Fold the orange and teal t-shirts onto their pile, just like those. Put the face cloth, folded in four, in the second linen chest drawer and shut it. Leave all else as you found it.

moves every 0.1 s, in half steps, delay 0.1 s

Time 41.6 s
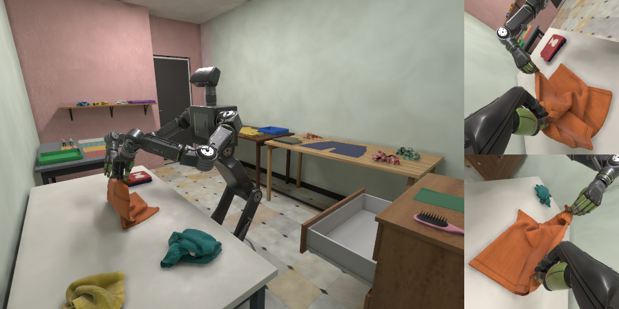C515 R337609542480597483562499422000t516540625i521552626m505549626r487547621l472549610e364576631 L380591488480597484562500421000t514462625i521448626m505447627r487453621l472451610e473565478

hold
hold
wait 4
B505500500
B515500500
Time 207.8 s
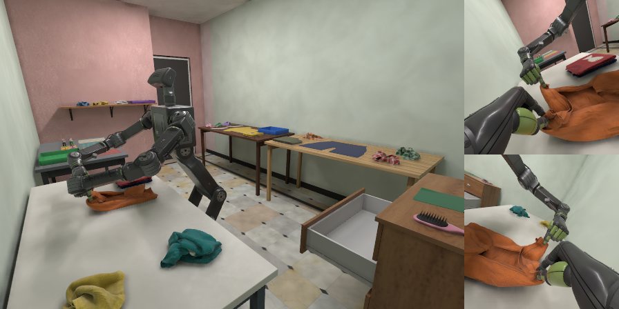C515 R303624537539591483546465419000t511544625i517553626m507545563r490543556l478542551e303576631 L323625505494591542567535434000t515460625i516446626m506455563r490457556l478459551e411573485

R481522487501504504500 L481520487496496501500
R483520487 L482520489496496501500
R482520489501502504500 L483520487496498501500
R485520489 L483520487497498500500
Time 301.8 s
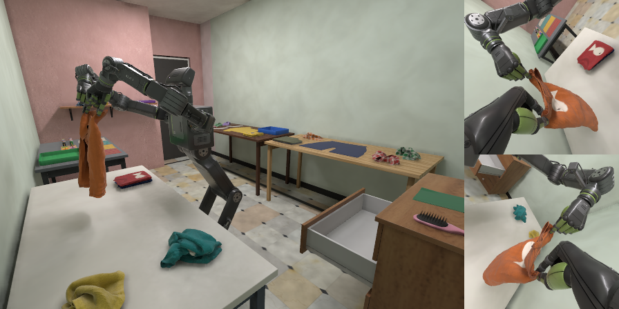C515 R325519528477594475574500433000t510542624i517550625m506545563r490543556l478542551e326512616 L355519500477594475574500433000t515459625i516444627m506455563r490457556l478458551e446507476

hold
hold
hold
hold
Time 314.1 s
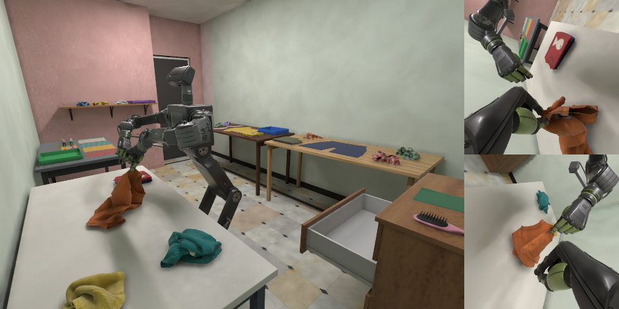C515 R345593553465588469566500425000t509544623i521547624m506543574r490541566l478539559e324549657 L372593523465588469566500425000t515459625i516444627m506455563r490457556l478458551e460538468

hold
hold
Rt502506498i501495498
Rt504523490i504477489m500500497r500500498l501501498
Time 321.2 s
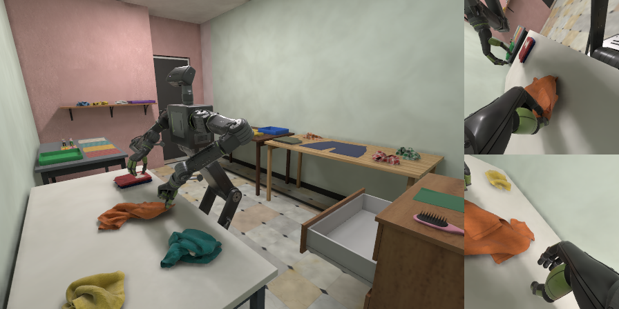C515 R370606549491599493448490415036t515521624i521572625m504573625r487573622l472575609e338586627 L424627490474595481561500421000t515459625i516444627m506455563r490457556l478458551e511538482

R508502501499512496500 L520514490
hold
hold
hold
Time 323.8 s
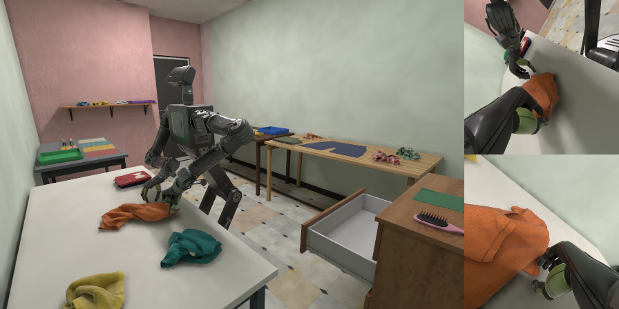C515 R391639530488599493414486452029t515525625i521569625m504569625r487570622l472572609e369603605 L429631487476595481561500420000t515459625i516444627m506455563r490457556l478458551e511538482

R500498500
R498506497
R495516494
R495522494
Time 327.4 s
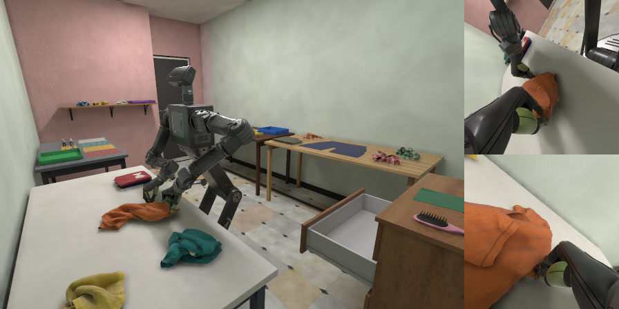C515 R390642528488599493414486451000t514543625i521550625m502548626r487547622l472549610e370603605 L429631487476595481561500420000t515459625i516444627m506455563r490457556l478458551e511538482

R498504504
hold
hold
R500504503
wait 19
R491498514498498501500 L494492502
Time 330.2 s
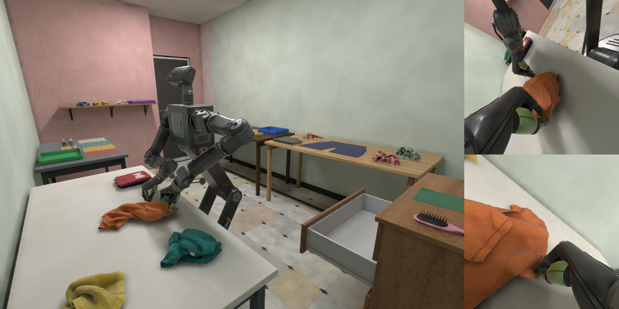C515 R387640532486599491416484449000t514544625i522550625m502549626r487547622l472549610e366603609 L427629487475595481561500420000t515459625i516444627m506455563r490457556l478458551e511538482

R468468531496490505500 L481474504
R465466530496490505500e452482530 L478472504498500501500
R465464530496488505500 L475470503
R464462529496488505500 L472466503
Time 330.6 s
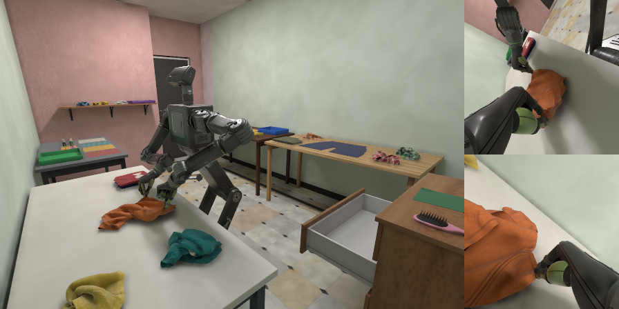C515 R381634537484598488420480444000t514544625i522550625m502549626r487547622l472549610e357601616 L424625487474595481561500420000t515459625i516444627m506455563r490457556l478458551e510538482

R463458527495490506500 L471462501498500501500
R461456524495490506500 L468458501
R459454522496490505500m503487492 L466458500498500501500
R457452519495492504500e457464529 L463454500497500502500
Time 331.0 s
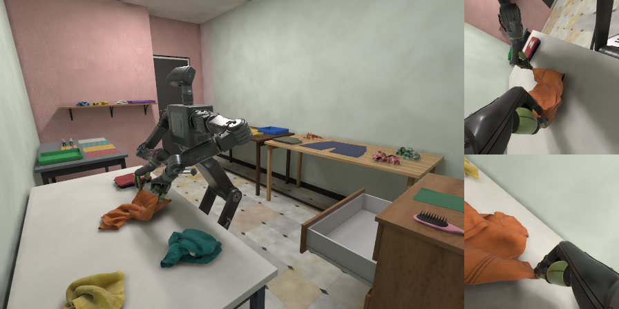C515 R372625543480597483426474437000t514545625i522550625m502549627r487547622l472549610e348596624 L417617487473594480561500420000t515459625i516444627m506455563r490457556l478458551e509538481

R456452515494492505500t507541477 L460452500
R455450510495492506500 L460452500500500503500
R455450510496492505500 L459450498500500503500
R458452506495494504500e484480519 L460450497497500502500e472488486
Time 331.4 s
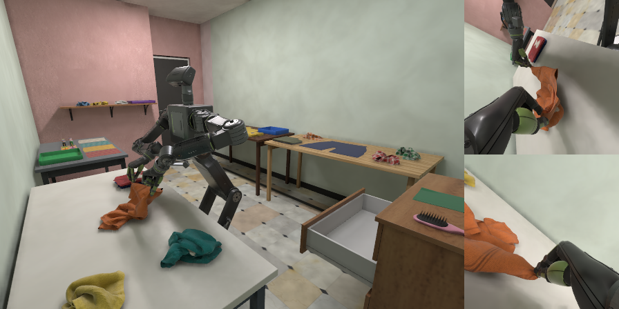C515 R363616546479595479431470434000t514547624i522549625m503551627r487547622l472549610e339588631 L409608487472594479560500420000t515459625i516444627m506455563r490457556l478458551e504538478

R459454505495494504500m502484491e471460524 L460450497
R461456504495492504500 L460450497
R461456501495494504500 L462454498498500501500e472492486
R467462499498494504500 L467460499e476500488
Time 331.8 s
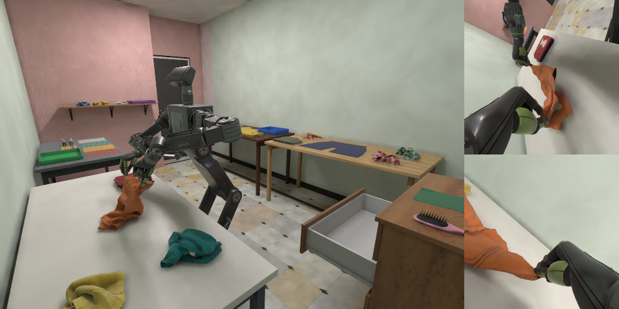C515 R353605546477594474436465431000t512550623i522549625m502552628r487547622l472549610e333580637 L399597485471593478560500420000t515459625i516444627m506455563r490457556l478458551e498534475

R472464498 L472462498500500503500
R483478500498498501500 L483476500
hold
hold
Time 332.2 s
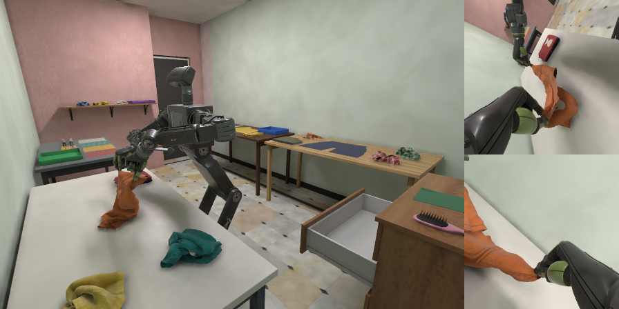C515 R347599545476593472439463430000t512550623i522549625m502551628r487547622l472549610e330575639 L393590484470593478560501420000t515459625i516444627m506455563r490457556l478458551e494534473

R502498503
hold
hold
R500498503
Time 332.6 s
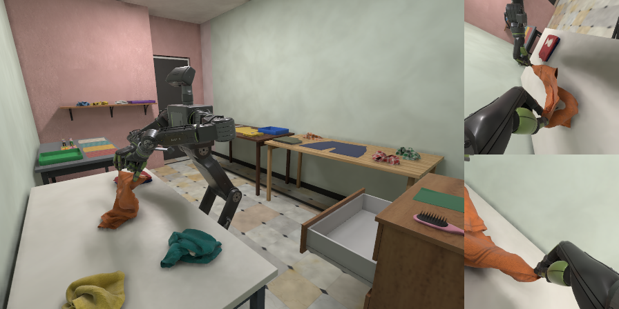C515 R347598545476593472439463430000t512550623i522549625m502551628r487547622l472549610e330575640 L393590484470593478560501420000t515459625i516444627m506455563r490457556l478458551e494534473

L502498503
hold
hold
hold
R493482500498500501500 L493480500
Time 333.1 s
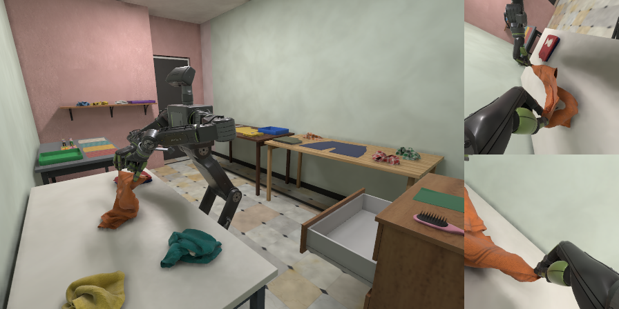C515 R347598545476593472439463430000t512550623i522549625m502551628r487547622l472549610e330575640 L393590484470593478560501420000t515459625i516444627m506455563r490457556l478458551e494534473

R483464497497498502500 L485462496498500501500
R479452495497498502500 L481452494497500502500
R479450495495498504500 L478450494
R475446493495498504500 L477446492497498502500
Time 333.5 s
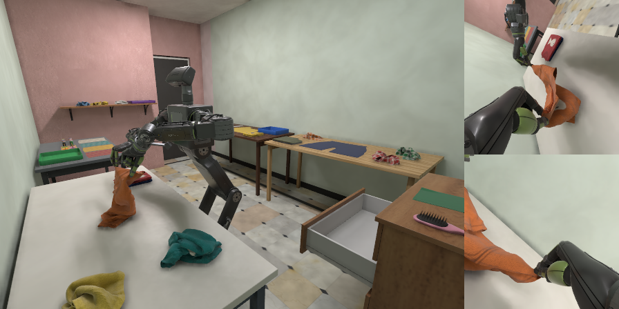C515 R343591544475592470440461430000t512550623i522549625m502551628r487547622l472549610e328572640 L390583483469592477560500420000t515459625i516444627m506455563r490457556l478458551e492533473

R472444493495498504500e486464501 L476444491497498502500
R471442491495500504500e484462499 L473442490497500502500
R469440491494500505500 L471438487497500502500
R467442489495498504500t508535479 L469440485497500502500
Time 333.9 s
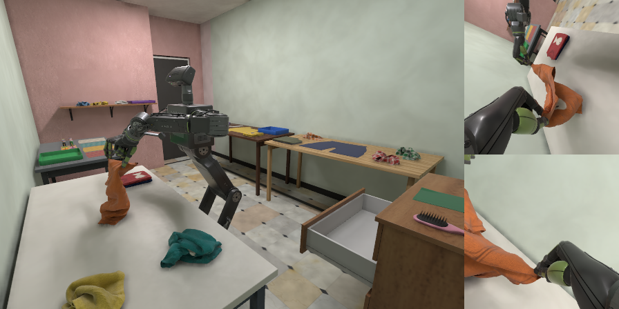C515 R337579542472590467442457431000t512550623i522549625m502551628r487547622l472549610e325565640 L384571480467591475561500421000t515459625i516444627m506455563r490457556l478458551e487529471

R466440488495498504500 L468438486498500504500
R465440486495498506500 L467440485496500505500
R467442485495498506500 L467442482
R467444485494498505500 L467442482495500504500
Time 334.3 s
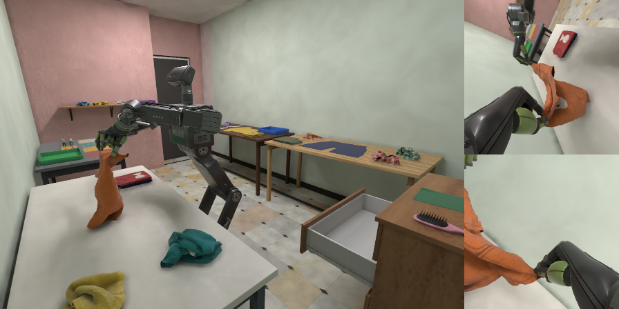C515 R329567538470588463445452432000t512551623i522549625m502551628r487547622l472549610e323559639 L376558476465590473561500421000t515459625i516444627m506455563r490457556l478458551e480526470

R465444483494498505500 L467444482496500505500e464476499
R463448483494498505500t507531481 L466448480495500506500t505460477e466476500
R464450482492498506500t507531481e494476495 L466450480493500508500e466480500
R467454482492500506500t502489502i499501500m501502499r500504500l500504500 L467454482495500506500e464480502
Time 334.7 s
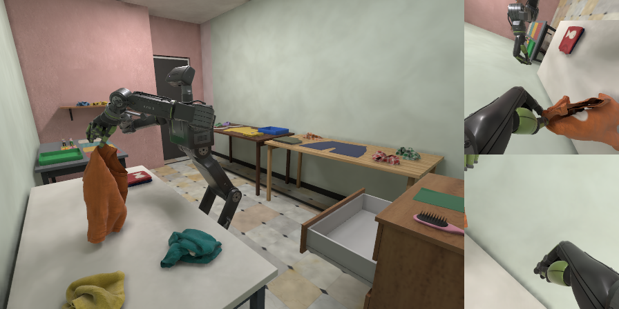C515 R321556533467585459448447433000t513554622i522549625m503548626r487547622l472549610e321554638 L369547471462588470561500421000t515459625i516444627m506455563r490457556l478458551e473521470

R467456482494500505500 L467454482495500506500
R468462484494498505500 L469460481495498506500
R468462484494498505500t503505498i498493497m501497498 L470462480495500506500
R471466484494500505500t503510495i499492497m501496497 L473466483496500505500
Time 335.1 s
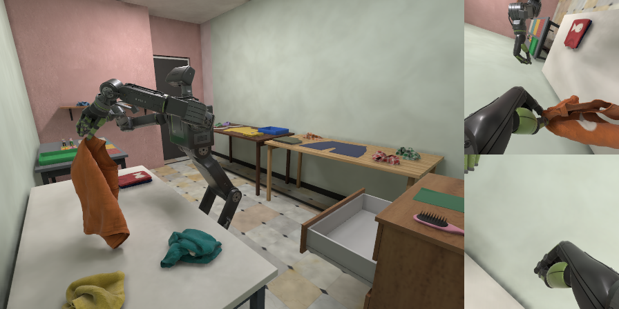C515 R313547529465582455450442435000t513551621i522549625m503550626r487551622l472553610e321550636 L361538466458585467561500421000t515459625i516444627m506455563r490457556l478458551e466517470

R474470484495500504500t502503498i500496499m501498499 L474470484496500505500
R478476487495500504500t500494501i501500501m500499500 L477474485496500505500
R481478487495500504500t499492501i501501500m500499500 L481478487496500505500
R488484494t499492501i501502501m500501500 L488486494
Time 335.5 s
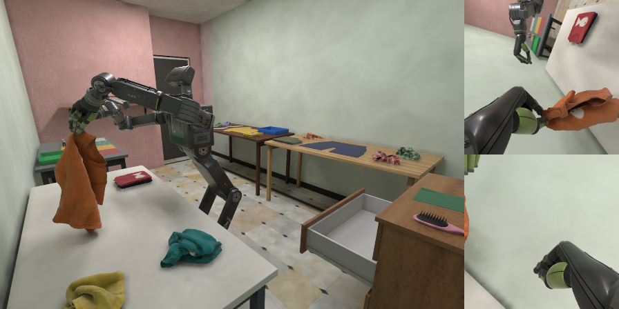C515 R308541525463579452452439437000t514550621i523549625m503550626r487551622l472553610e320548633 L355532462455582465561500421000t515459625i516444627m506455563r490457556l478458551e459515471

Rt499494501m500501500
Rt499496500i501503501 L502496503
Rt498496501
Rt498496501i502503501
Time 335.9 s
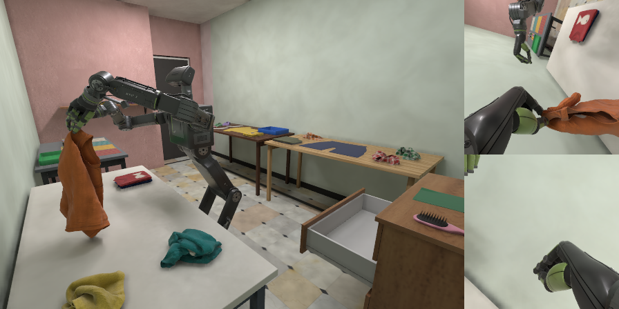C515 R306540524462579451452438438000t514549620i523548625m503549625r487551622l472553610e320547633 L354531461454582465561500421000t515459625i516444627m506455563r490457556l478458551e458515471

Rt498496500i502504501
Rt497495500
hold
hold
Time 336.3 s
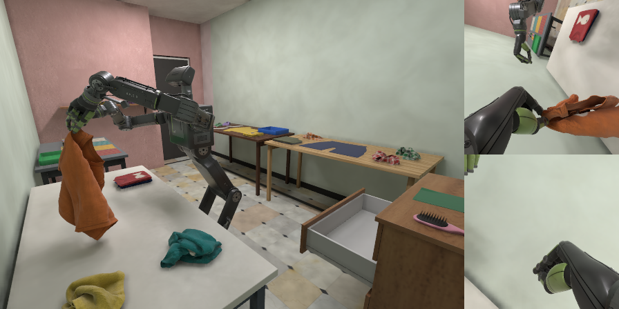C515 R306540524462579451452438438000t514548619i524547625m503549625r487551622l472553610e320547633 L354531461454582465561500421000t515459625i516444627m506455563r490457556l478458551e458515471

Ri502505502
hold
Rt496496501i502505502
hold
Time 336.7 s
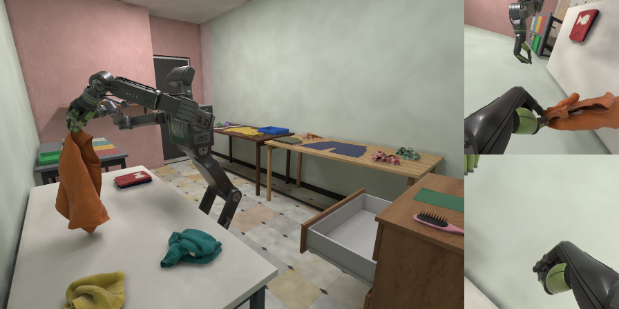C515 R306540524462579451452438438000t514547619i526552626m503549625r487551622l472553610e320547633 L354531461454582465561500421000t515459625i516444627m506455563r490457556l478458551e458515471

hold
hold
hold
Ri500501500
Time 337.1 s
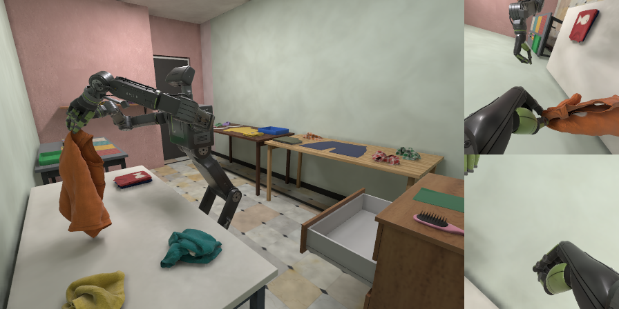C515 R306540524462579451452438438000t514547619i526552626m503549625r487551622l472553610e320547633 L354531461454582465561500421000t515459625i516444627m506455563r490457556l478458551e458515471

hold
Ri500501500
hold
hold
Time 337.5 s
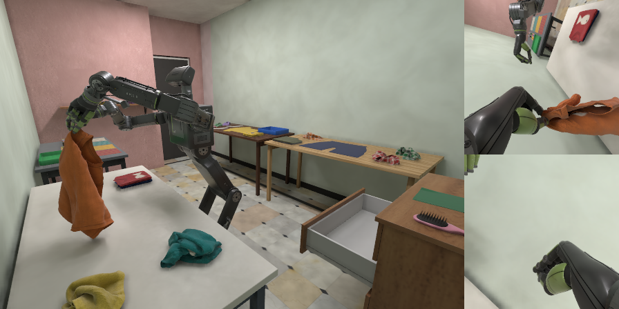C515 R306540524462579451452438438000t514546619i525550626m503549625r487551622l472553610e320547633 L354531461454582465561500421000t515459625i516444627m506455563r490457556l478458551e458515471

hold
hold
hold
hold
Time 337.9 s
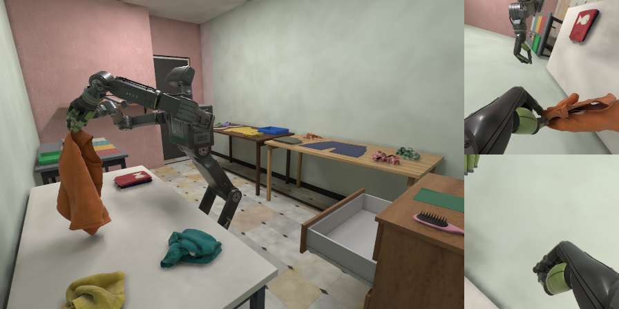C515 R306540524462579451452438438000t513546619i525550625m503549625r487551622l472553610e320547633 L354531461454582465561500421000t515459625i516444627m506455563r490457556l478458551e458515471

Ri501502501
hold
hold
Ri499500500
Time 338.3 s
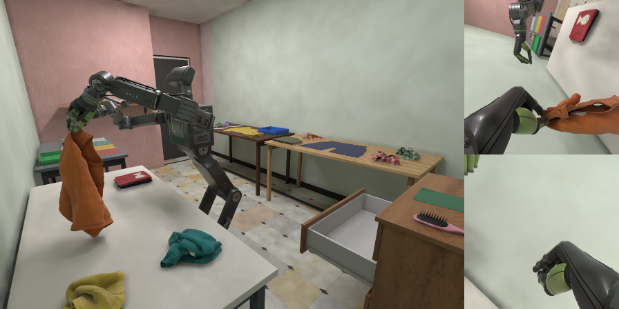C515 R306540524462579451452438438000t512545619i525551626m503551626r487551622l472553610e320547633 L354531461454582465561500421000t515459625i516444627m506455563r490457556l478458551e458515471

Ri498499500m500499500
Rt497499500i498498499
Ri498498499
Rt498500500
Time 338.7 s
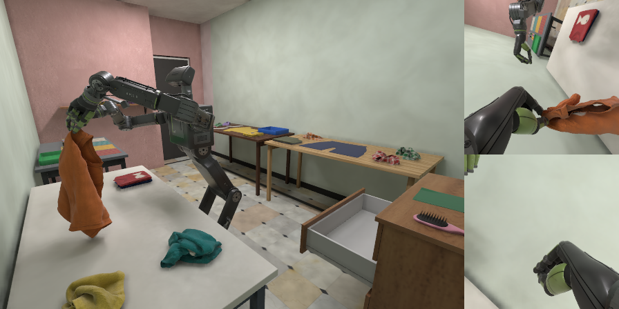C515 R306540524462579451452438438000t511544620i523549625m503550626r487551622l472553610e320547633 L354531461454582465561500421000t515459625i516444627m506455563r490457556l478458551e458515471

Rm501499499
hold
hold
hold
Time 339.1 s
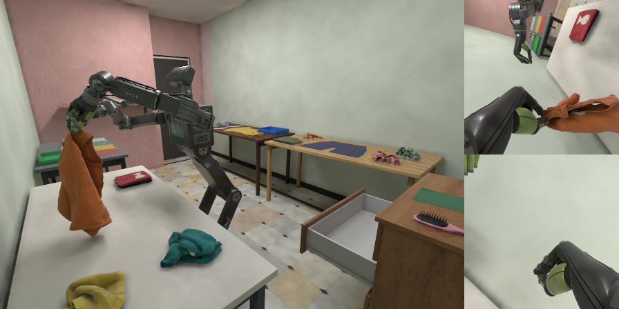C515 R306540524462579451452438438000t511544620i522547625m503551626r487551622l472553610e320547633 L354531461454582465561500421000t515459625i516444627m506455563r490457556l478458551e458515471

hold
hold
hold
hold
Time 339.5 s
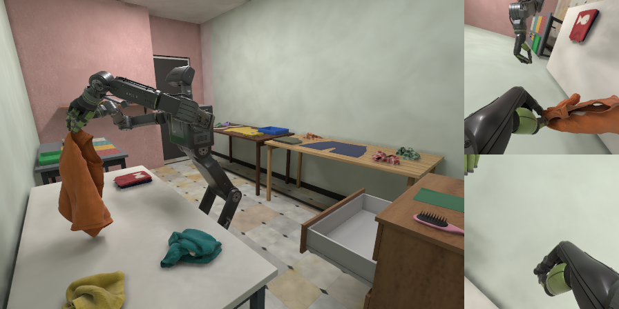C515 R306540524462579451452438438000t511544620i522547625m504551626r487551622l472553610e320547633 L354531461454582465561500421000t515459625i516444627m506455563r490457556l478458551e458515471

hold
hold
Ri500501500
hold
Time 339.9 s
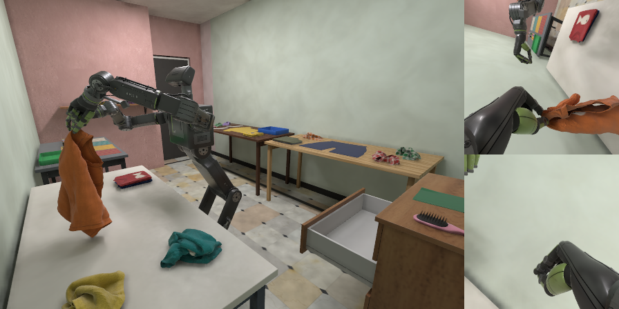C515 R306540524462579451452438438000t511544620i522547625m504551626r487551622l472553610e320547633 L354531461454582465561500421000t515459625i516444627m506455563r490457556l478458551e458515471

hold
hold
hold
Ri500502501
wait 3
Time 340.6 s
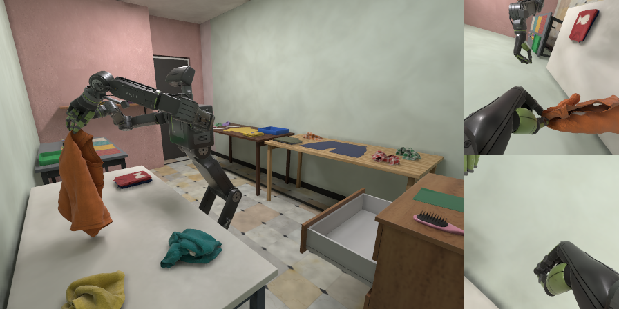C515 R306540524462579451452438438000t511544620i522548625m504551626r487551622l472553610e320547633 L354531461454582465561500421000t515459625i516444627m506455563r490457556l478458551e458515471

R513508508494502495500t498499500m500499499 L503496508502496499500
R525518514487506489500t498491502i501508502m499508501r500508501l499508501 L502492513502490499500
R533524518485510486500t498474503i501522503m499521502r499521501l498520502 L505490516502488499500
R537528517484512485500t499465501i501530501m500529500r500532500l500529500 L506490518503488498500
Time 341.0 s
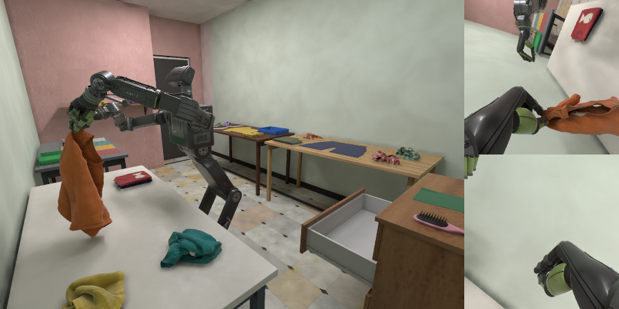C515 R309542525464578449448438441000t510542620i522550626m503553626r487553622l472555610e321550634 L354531462456582464564500423000t515459625i516444627m506455563r490457556l478458551e458514471

R541530515481512481500t501472500i500528499m501521499r501523499e508534501 L503490518503486498500
R542532514480512480500t502486500i499517498m501514499l502513498 L504490519503486498500
R544532513480512480500t503496501i499508498m501506499r500504499l501506499 L504490519505484496500e505480506
R545534511479514478500i499503499 L505488521506484498500
